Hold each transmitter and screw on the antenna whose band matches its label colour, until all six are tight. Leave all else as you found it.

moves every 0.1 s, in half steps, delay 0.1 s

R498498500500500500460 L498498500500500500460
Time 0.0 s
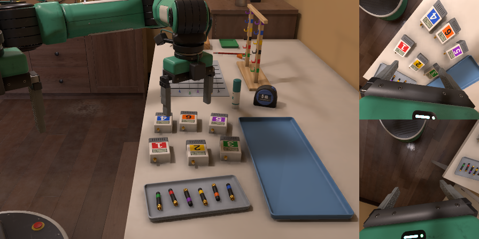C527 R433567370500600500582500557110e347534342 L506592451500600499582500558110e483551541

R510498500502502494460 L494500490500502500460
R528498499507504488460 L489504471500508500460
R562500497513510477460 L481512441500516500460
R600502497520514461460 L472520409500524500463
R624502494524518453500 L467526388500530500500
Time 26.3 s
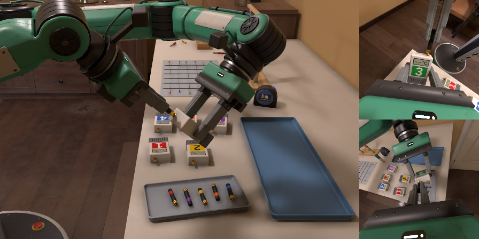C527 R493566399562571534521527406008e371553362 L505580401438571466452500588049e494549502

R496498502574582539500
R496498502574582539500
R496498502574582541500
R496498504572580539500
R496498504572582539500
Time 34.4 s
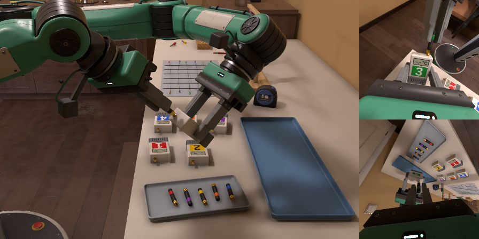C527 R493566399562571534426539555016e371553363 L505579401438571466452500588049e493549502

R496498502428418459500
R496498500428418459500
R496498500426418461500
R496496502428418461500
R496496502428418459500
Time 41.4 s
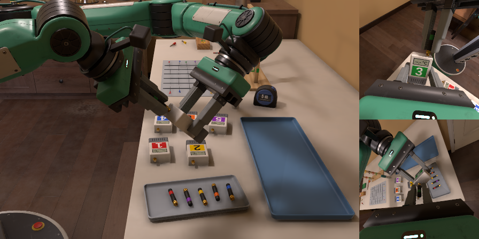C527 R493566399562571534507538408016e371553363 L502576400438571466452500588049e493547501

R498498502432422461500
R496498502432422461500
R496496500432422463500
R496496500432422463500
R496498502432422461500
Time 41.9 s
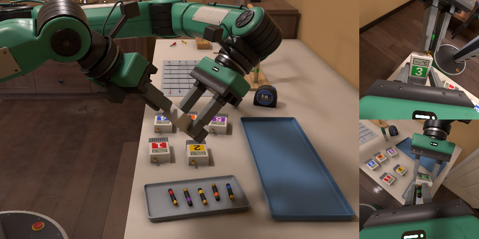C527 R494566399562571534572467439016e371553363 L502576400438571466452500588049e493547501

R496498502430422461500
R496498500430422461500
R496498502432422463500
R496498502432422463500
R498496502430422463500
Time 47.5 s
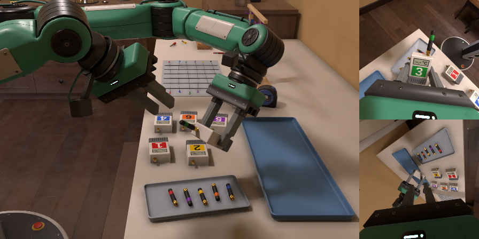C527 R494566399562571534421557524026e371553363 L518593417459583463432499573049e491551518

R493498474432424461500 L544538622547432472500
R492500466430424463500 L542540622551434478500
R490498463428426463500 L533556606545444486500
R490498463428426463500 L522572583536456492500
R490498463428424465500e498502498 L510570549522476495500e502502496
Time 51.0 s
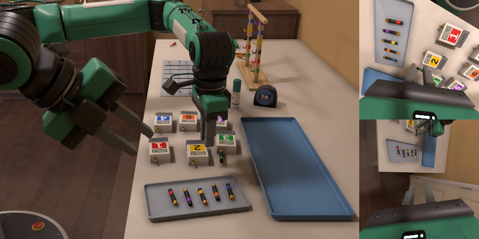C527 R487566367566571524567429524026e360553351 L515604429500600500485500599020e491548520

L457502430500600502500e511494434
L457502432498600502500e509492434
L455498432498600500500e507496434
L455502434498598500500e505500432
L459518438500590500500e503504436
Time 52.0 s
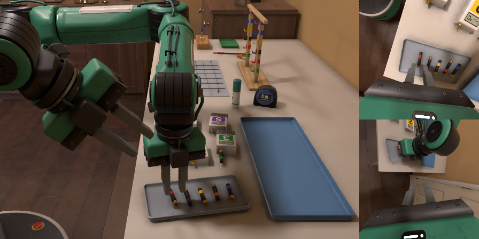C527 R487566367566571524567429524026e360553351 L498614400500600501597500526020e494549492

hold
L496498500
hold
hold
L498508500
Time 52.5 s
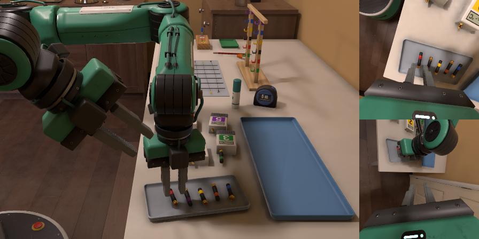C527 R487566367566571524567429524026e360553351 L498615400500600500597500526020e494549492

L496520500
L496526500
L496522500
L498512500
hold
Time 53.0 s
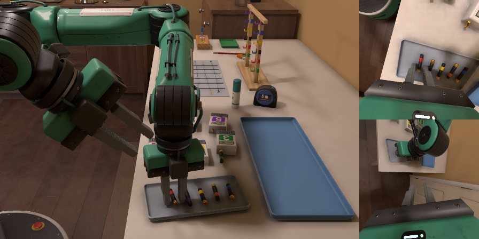C527 R487566367566571524567429524026e360553351 L498621399500600500597500526020e494552492

hold
hold
L498498502500500500480
hold
hold
L496496500
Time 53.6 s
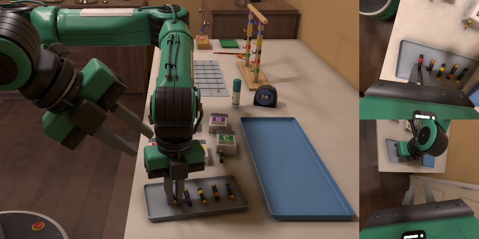C527 R487566367566571524567429524026e360553351 L498621400500600500597500526009e494552492

L496488500
L498474500
L498448502502496500500
L498418504506488502500e498470494
L502408508512470505500e497462480
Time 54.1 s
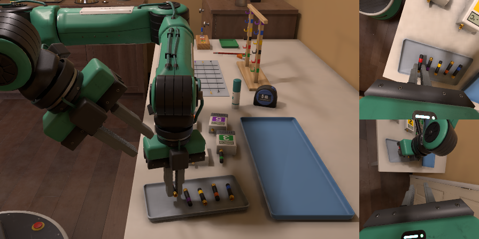C527 R487566367566571524567429524026e360553351 L498613400500600501596500528009e494550492

L505418512524446509500e494464466
R500500508 L507436516529428517500e494476460
R503498524500496500500 L505450516529422521500
R508496552500492500500 L503460516525422525500
R514498585500488498500 L501464514521420529500
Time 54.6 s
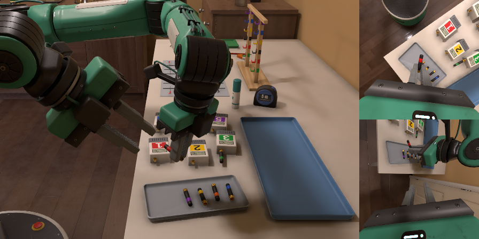C527 R487566370566571525566429525026e361553351 L500594403479596517563500577009e493542486

R519496603500486498500 L504464510514420533500e502506500
R519496607500486500500 L504464506510420535500e501506520
R514496591500486500500 L504462504504420534500e504512536
R507498562500490500500 L506462500498422534500e503514554
R502498534 L504462498495428532500
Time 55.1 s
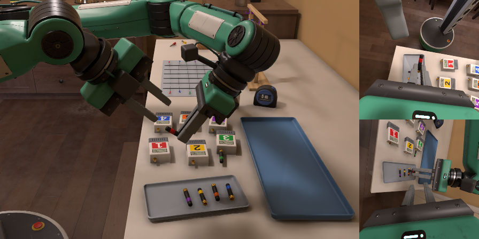C527 R493566396562571533562429533026e369553361 L501585405442581495491500600009e493544491

L500464494493440526500
L494466492493458518500
L486470491496478510500
L484476491
hold
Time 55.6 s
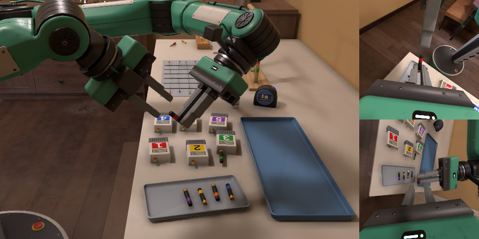C527 R493566399562571534562429534026e371553362 L501576403436569466452500588009e493546505

hold
hold
R496496502
L494496500
L486484495
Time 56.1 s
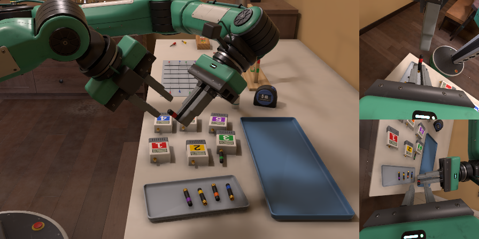C527 R493566399562571534562429533026e371553362 L500575403436569466452500588009e493546505

L476472491
L471468487
L473470487
L482480493
hold
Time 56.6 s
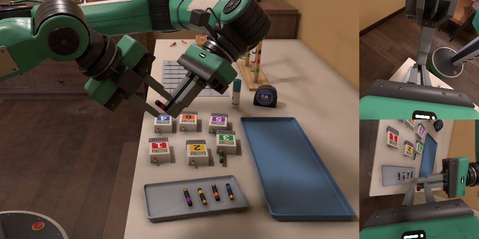C527 R493566399562571534562429533026e371553362 L495569400436569466453500588009e493544504

hold
R498498502500498500474
hold
hold
hold
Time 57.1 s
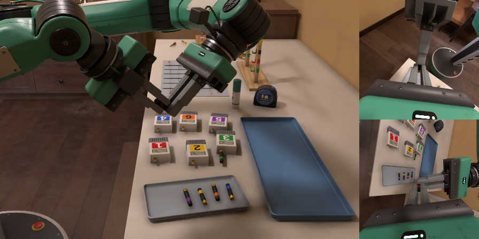C527 R493566399562571534562429534008e371553363 L495569400436569466452500588009e493544504

hold
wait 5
L496500500500498500517
hold
L496498502500500500500
hold
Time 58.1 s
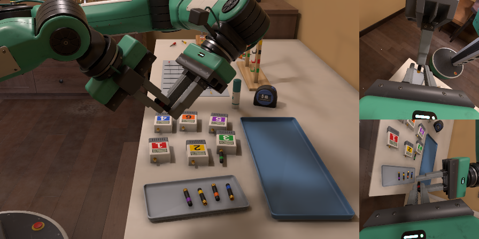C527 R493566399562571534562429534008e371553363 L495569400436569465452500588026e493544504

L502500502500500500540
R496498500 L510506508
L519514517500508498500
L525522529500524496500
R494498494500502500500 L516524535502542494500e502500460
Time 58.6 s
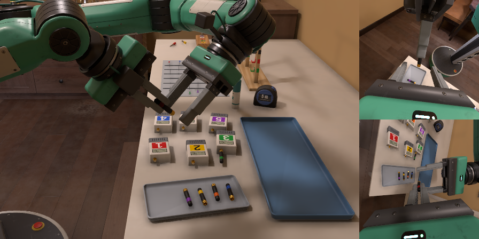C527 R493566399562571534562429534008e371553363 L498572403435569469456500590066e493545504

R493498480500504500500 L500520534502560490500e501492444
R488498457500506498500 L488514533503572488500e499490436
R485496435500508498500 L486514533501578488500e499496436
R485496435500510500500 L488514533499578488500e494472448
R488498453 L490514534497578488500e488438457
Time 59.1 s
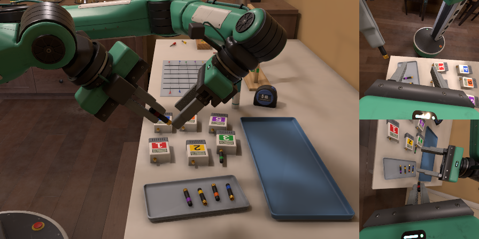C527 R491566388564570531563429530008e368553359 L498578412436576510517501599066e493544492

R491498476498504500500 L494512534495576488500e486432465
R494496490 L497512532495576488500e487450475
L499514530492576490500e493474486
L499514528490576492500e496486502
R498498502 L499514526490576494500
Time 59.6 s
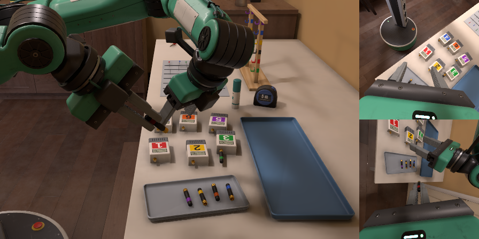C527 R490566382565571529564429529008e366553356 L498583421465583543579501562066e490530486

L497514524488576495500
L497512520488576495500
L497512520488574497500e501498532
L497514518488574501500
L495514518488576503500
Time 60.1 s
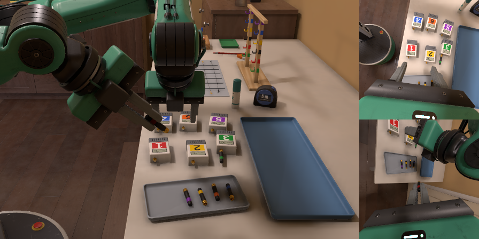C527 R491566383565571529564429529008e366553356 L498587427503589545600500493066e491529494

L495514518488576503500
L493514518488574505500e499514554
L491514516490574508500
R496498500 L491514516492576510500
L491514516494576510500
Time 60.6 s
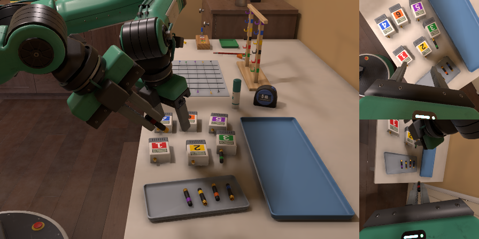C527 R491566383565571529564429529008e366553356 L497592431524594524569500428066e491533509

L489514516493574512500
L487514515495574512500e489524558
L485514515497576512500e488520553
L485512517499576514500
L485514519499574514500
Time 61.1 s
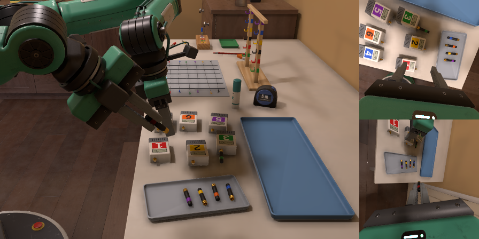C527 R491566383565571529564429529008e366553356 L494596436523597501504501400066e488541526

L485514519501574512500
L483514519503576512500
L483512519505576512500
L485512521508576510500
L485514523510576508500
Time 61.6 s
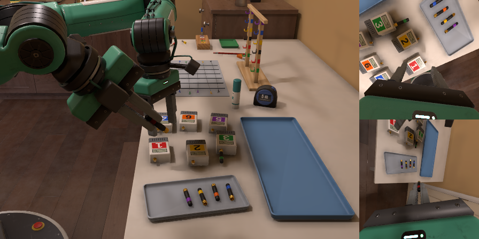C527 R491566383565571529564429529008e366553356 L490601441508599493436500423066e485548537

L485516523510574508500e496500508
L487524521510568506500
L489534520508558504500
L491538514506542502500
L494532508504520500500
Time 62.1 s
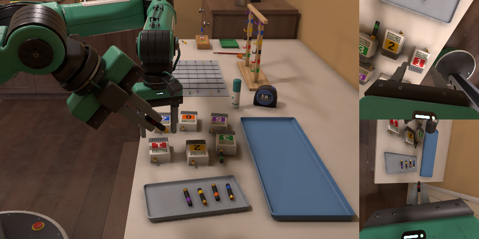C527 R491566383565571529564429529008e366553356 L488608447500600499403500476066e483550540

L496520504502506500500
hold
hold
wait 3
L500496500
hold
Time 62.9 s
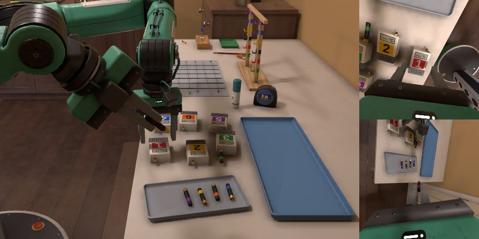C527 R491566383565571529564429529008e366553356 L487612447500600500402500481066e484550540

hold
hold
L498514498
L498532496
L498540498
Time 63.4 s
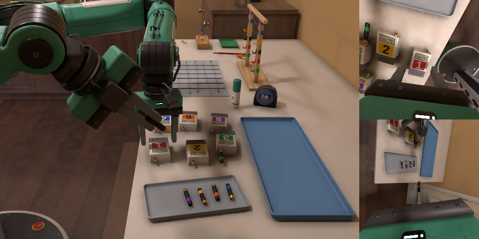C527 R490566383565571529564429529008e366553356 L488615447500600500402500481066e484550539

L498534498
L498520500
hold
hold
hold
L498498502500500500460
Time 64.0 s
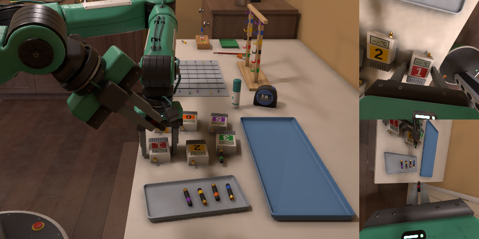C527 R491566383565571529564429529008e366553356 L488621446500600500402500481066e484551538

L498498502500500500460
L496498500500500498460
L496498500500500498490
L498486500500500500490
L498468502500500500490
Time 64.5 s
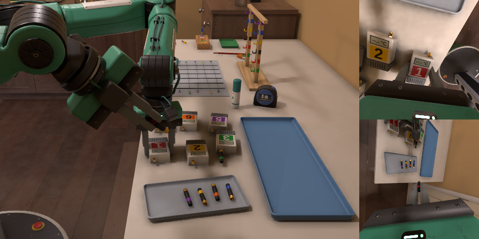C527 R491566383565571529564429529008e366553356 L488621446500600500402500481051e484551538

L500440498498490500500
L502408490494474498500
L509410482492450496500
L515442477490422494500e505484486
L519472473488406491500e507484480
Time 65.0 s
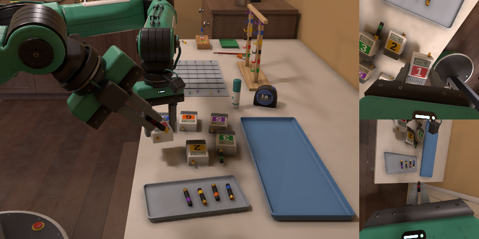C527 R490566383565571529564429529008e366553356 L489604445502600497408500461051e484550539

L521484473489404487500e509486476
L521488475491402486500e512484467
L521488477495402486500e514474461
L521488477497402484500
L521486479499402482500
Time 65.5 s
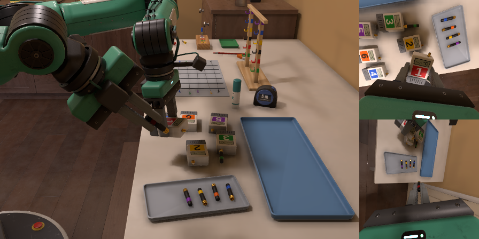C527 R491566383565571529564429529008e366553356 L495600437517599496476500403051e486545532

L519488481503402484500
L517488483507402484500
L515488483509402484500e514468417
L513488483511402486500e508466414
L511486482512402491500
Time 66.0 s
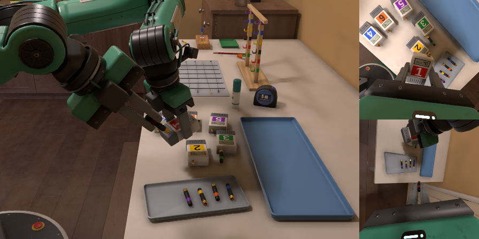C527 R491566383565571529564429529008e366553356 L501597432524595521565501424051e491537513

L509486480512402493500
L507488480514404493500e502492424
L505488480516404497500e499494430
L503488476516404501500e499504436
L503488474514404503500e498510448
